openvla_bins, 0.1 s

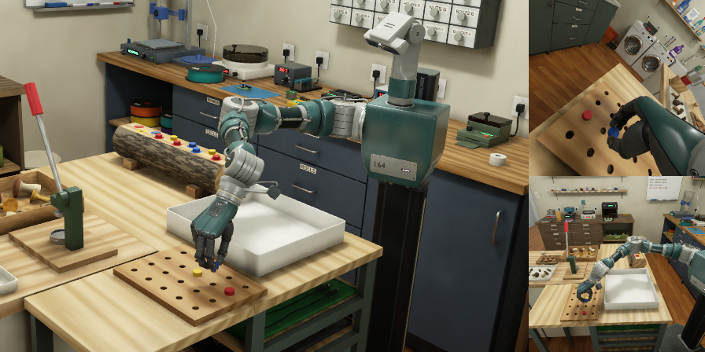R -110 191 1601, -7 93 36, -60 25 -76, 14, tips 15 31 124, 23 60 125, 7 62 125, -10 41 59, -21 40 53. Base. Camera 800, 6 -94 -34

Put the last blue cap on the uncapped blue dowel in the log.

123 117 143 128 128 128 0 128 128 128 128 128 128 128 128 128 128 128 128 128 128 128 128 128 128
